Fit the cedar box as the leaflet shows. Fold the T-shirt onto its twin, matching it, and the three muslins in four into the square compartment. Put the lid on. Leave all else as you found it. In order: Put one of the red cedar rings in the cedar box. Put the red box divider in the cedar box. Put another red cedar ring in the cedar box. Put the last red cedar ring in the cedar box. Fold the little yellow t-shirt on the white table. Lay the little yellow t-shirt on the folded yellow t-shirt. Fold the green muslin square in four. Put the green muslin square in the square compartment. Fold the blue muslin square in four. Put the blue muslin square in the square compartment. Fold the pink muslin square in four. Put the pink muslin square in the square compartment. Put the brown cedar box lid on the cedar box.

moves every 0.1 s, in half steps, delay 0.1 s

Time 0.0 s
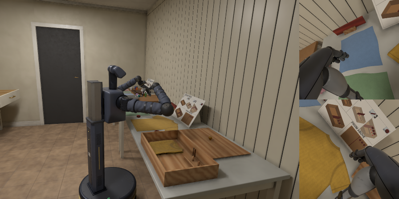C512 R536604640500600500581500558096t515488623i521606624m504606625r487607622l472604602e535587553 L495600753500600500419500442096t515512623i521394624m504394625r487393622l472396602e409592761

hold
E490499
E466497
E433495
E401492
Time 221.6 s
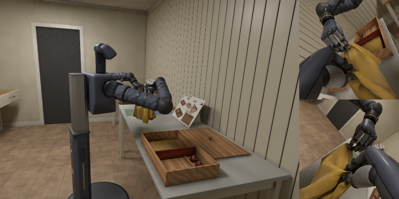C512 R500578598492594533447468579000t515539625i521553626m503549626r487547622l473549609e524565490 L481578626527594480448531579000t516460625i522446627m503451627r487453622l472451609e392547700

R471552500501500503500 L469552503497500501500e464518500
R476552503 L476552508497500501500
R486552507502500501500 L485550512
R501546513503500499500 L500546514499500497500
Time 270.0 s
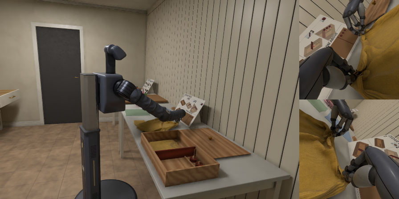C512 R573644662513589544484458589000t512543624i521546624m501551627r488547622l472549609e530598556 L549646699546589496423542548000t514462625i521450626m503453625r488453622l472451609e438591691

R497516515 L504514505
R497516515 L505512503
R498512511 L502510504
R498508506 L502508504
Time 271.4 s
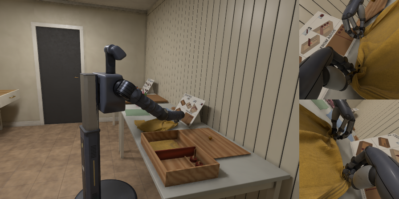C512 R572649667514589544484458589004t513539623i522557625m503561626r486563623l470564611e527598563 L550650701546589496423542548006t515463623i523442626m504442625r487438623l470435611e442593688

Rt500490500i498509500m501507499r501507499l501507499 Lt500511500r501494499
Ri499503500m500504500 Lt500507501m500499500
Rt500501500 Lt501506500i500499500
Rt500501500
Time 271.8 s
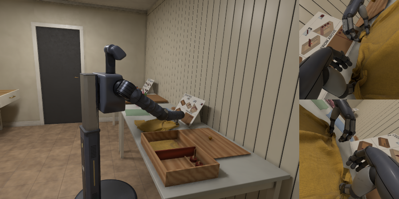C512 R572649667514589544484458589045t515516624i521577625m504576625r487577622l472579609e527598563 L550649701546588496423542548043t515481624i521424625m504423625r487423622l472421609e442592688

Lt501506500
Lt501506501
hold
Lt501506501
hold
L497506501t501506501
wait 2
R500492500 L494498501e493492510
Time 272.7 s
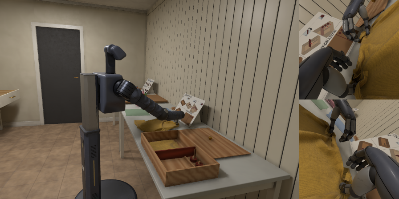C512 R572649667514589544484458589044t515517624i521576625m504576625r487577622l472579609e527598563 L550649701546588496423542548044t515482624i521423625m504423626r487423622l472421609e442592688

R498482496499500502500 L491488499501500503500
R494470491497500501500e522486471 L488472499499502504500
R492462487497500501500e526482464 L488460497t500499500
R491456484496498502500e525482466 L484456494501502503500t500496499
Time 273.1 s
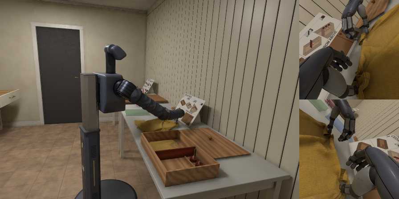C512 R571644666513589543484459590044t515517624i521576625m504576625r487577622l472579609e529597559 L548645701544589495423541549049t516487625i521423625m504424626r487423622l472421609e439590691

R488456482495498504500 L480456494501502506500
R482456476493496503500 L471454497500502507500t499497500
R477458466494494501500 L457460496500504507500
R469466448494492501500 L441468495500508507500
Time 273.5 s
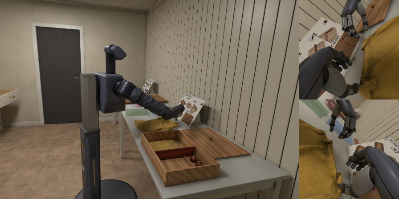C512 R568633659511591539483463591044t515517624i521576625m504576625r487577622l472579609e536592548 L541634700540592495422537551045t515483625i521423625m504424626r487423622l472421609e429582700

R464474435493490503500 L427476495500512507500
R462480431493488503500 L417484495500512507500
R460482430493488503500e509484429 L415490494502512508500e431476521
R459482427493488503500 L415492494502512508500e433474518
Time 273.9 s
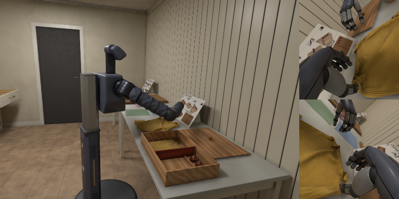C512 R560629646507593536477467591044t515517624i521576625m504576625r487577622l472579609e538590536 L526631699535593493424533557045t515483625i521423625m504424626r487423622l472421609e418579704

R459482427493486503500 L415490494502512508500e433476513
R459484427492486504500 L415492494501514510500e437478508
R461482428493488503500 L414492496499514509500e441478506
R460482430493488503500 L414492496500512507500
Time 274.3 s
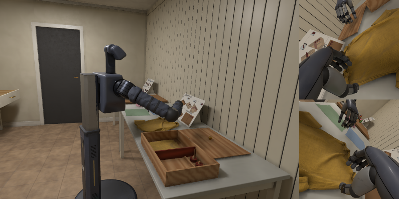C512 R551625630502595531469471590044t515517624i521576625m504576625r487577622l472579609e539586520 L506629697528596492428527564045t515483625i521423625m504424626r488423622l472421609e403573708

R458484429492486502500 L415492494502512508500
R459482427492486502500 L415490494502512508500
R461482428493488503500 L415490494502512508500
R458482429492488504500 L415492494502512508500
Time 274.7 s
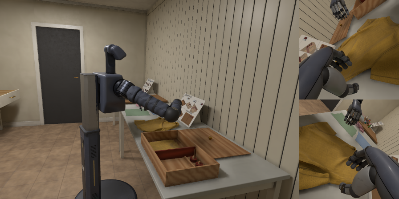C512 R540621612498597526459476588044t515517624i521576625m504576625r487577622l472579609e536580503 L484627696521597491434521572045t515483625i521423625m504424626r488423622l472421609e385567707

R462484431493488503500 L418492496501512510500
R471488447494490501500 L435494497500510507500
R478492464496494502500 L456496497499508504500
R491496482 L479498498
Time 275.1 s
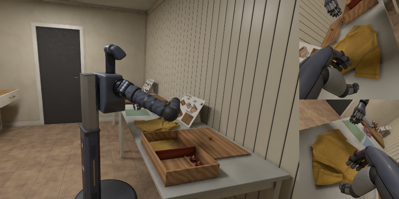C512 R533618600495598522454479586044t515517624i521576625m504576625r487577622l472579609e532575493 L470625695516598490438518577045t515483625i521423625m504424626r488423622l472421609e376562705

R499498494499498502500
hold
R502500501
L502500501
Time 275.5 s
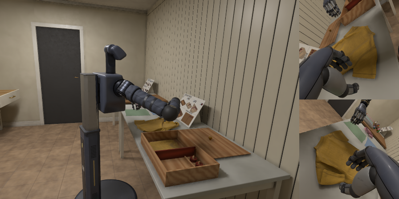C512 R533618599495598521453479586044t515517624i521576625m504576625r487577622l472579609e532575493 L469625695515598490439518577045t515483625i521423625m504424626r488423622l472421609e375562705

R499506502498498499500 L517502504502498501500
R499512504498496499500 L533504508503498499500
R502518508497494498500 L553508514506496499500e545516511
R501524510495490497500 L570510518506494499500e559516513
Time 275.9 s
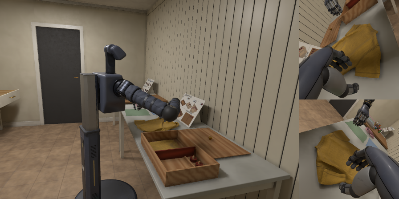C512 R533620600495598519450481585044t515517624i521576625m504576625r487577622l472579609e533577495 L476626697516598492437516576045t515483625i521423625m504424626r488423622l472421609e381564707

R501524510495490497500 L577510518506494499500
R499524509497490498500 L575510517506496499500
R499524509497490498500e508506520 L574508515506496499500
R497524508496490495500 L574508518508494498500
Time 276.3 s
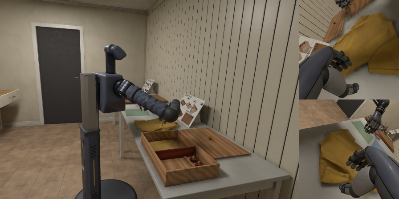C512 R533626602495599516443484581044t515517624i521576625m504576625r487577622l472579609e535579500 L493628701516599496435514574045t515483625i521423625m504424626r488423622l472421609e396569708

R499524509496492495500 L574510518508494498500
R499524509497490498500 L574510518506494499500
R501524510497490498500 L574508518506494499500e571506494
R499524509495490497500 L575510517507496497500e573502491
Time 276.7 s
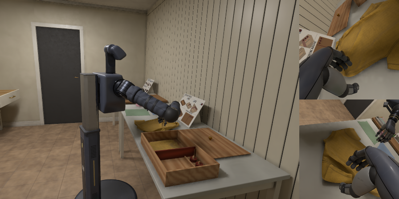C512 R533631604497599513437488577044t515517624i521576625m504576625r487577622l472579609e536581504 L510631705517599502431510572045t515483625i521423625m504424626r488423622l472421609e412572708

R499524509495490497500 L575508517507496497500
R499522509497492498500 L571508516507494500500
R500518507497494498500 L556506513506496499500
R499512504498494499500 L538506508504498498500
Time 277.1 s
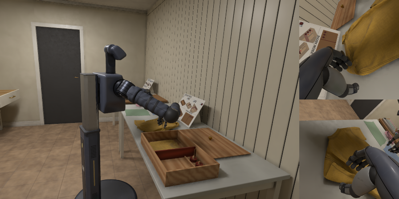C512 R533636605498600509432492573044t515517624i521576625m504576625r487577622l472579609e537584509 L525633709517598506429508570045t515483625i521423625m504424626r488423622l472421609e428573704

L518502505
R497502501
hold
hold
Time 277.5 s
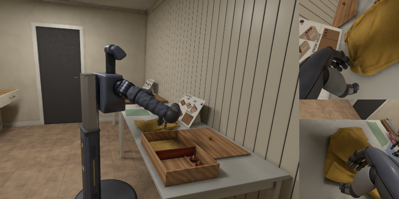C512 R533637606498600509431492572044t515517624i521576625m504576625r487577622l472579609e537584510 L527633709518598507429508570045t515483625i521423625m504424626r488423622l472421609e430573703

R500508500 L506510499
R500520500 L512522496500502500500
R500530500 L520534492498506499500
R501536498 L524542492497508498500
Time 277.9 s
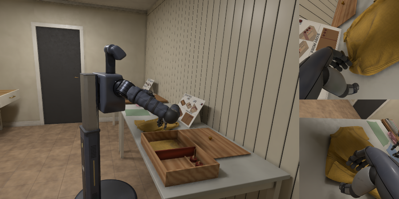C512 R533641606498600509431492572044t515517624i521576625m504576625r487577622l472579609e536586510 L530637708518598506430508571045t515483625i521423625m504424626r488423622l472421609e434576700

R500534500 L523542491498508496500
R500528500 L517540492
R498522499 L509534497500502500500
R500518500 L504528498500502500500
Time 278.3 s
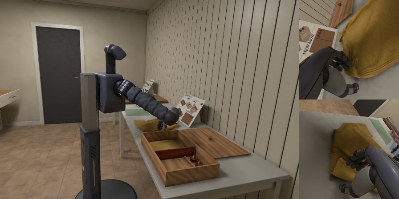C512 R533647606498600509431492572044t515517624i521576625m504576625r487577622l472579609e535588511 L534645707520598504433510574045t515483625i521423625m504424626r488423622l472421609e440580696

R500518500 L500524500
R500518500 L500522500
R500514500 L500516500
R500510500 L500510500
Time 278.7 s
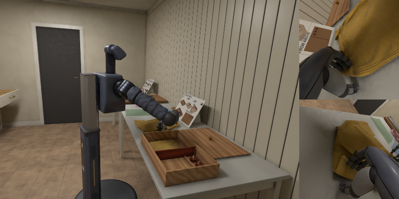C512 R533651606498600509431492572044t515517624i521576625m504576625r487577622l472579609e534590511 L534651707520598504434511574045t515483625i521423625m504424626r488423622l472421609e444583692

L500504500
L500502500
hold
hold
R498500503502500501500t500505500i500495500m500495500r500495500l500495500 L501502498t500494500i500504501m500506500r500505500l500504500
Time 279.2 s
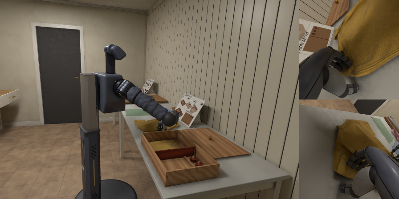C512 R533652606498600509431492572044t515517624i521576625m504576625r487577622l472579609e534590512 L534651707520598504434510574045t515483625i521423625m504424626r488423622l472421609e444583692

R495500504 L502502497498500499500
R495500504503500502500i500495500m500495500r500495500l500495500 L505502496497500498500i500505500m500506500r500505500l500504500
R497500505t500504500i500495500m500495500r500494500l500495500 L505500496497500498500t501495500i500507500m500506500r500505500l500504500
R497500505503500502500i500495500m500495500r500494500l500495500 L503502495497500498500t501494500i500507500m500506500r500505500l500504500
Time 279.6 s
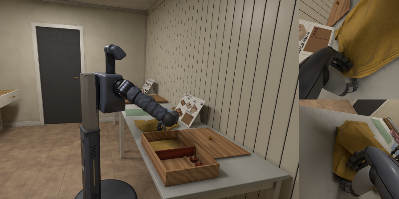C512 R532652607497599511431490572033t515522624i521570625m504570625r487571622l472573609e534591512 L535651706521598503434512574032t515477625i521429626m504431626r488429622l472426609e445583691

R497502505t500504500i500495500m500495500r500494500l500495500 L503502495496500495500t500494500i500506500m500506500r500505500l500505500
R497502505502500504500t500504500i500495500m500495500r500494500l501495500 L503502495496500495500t500494499i500507499m500506499r500505500l500505500
R495502504502500504500t500504500i500495500m500495500r500494500l501495500 L502502497495500497500t500494500i500507500m500506500r500505500l500505500
R495502504504500505500t500505500i500495500m500494500r500494500l500495500 L505502496493500496500i500506500m500505500r500505500l500505500
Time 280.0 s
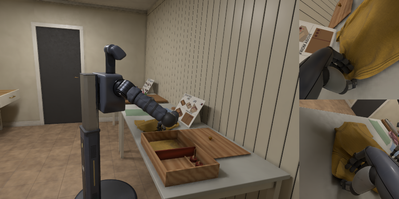C512 R531651608495599513431487572023t515526624i521564625m504564626r487563622l473566609e533592512 L536651705524597500434516574018t514470624i521437626m504439625r488436622l472432609e445584691

R495502504504500505500t500505500i500495500m500494500r500494500l500495500 L505500496494500494500t501496500i500506500m500505500r500505500l500505500
R496502502507500504500t500505500i500494500m500494500r500494500l500495500 L503502495493500493500t501494500i500507500m500506500r500505500l500506500
R498502503508500506500t500505500i500494500m500494500r500494500l500495500 L502502497491500492500t501494500i500507500m500505500r500505500l500506500
R498502503509500508500t500505500i500494500m500494500r500494500l500495500 L502502497491500492500t500494500i500507500m500506500r500505500l500506500
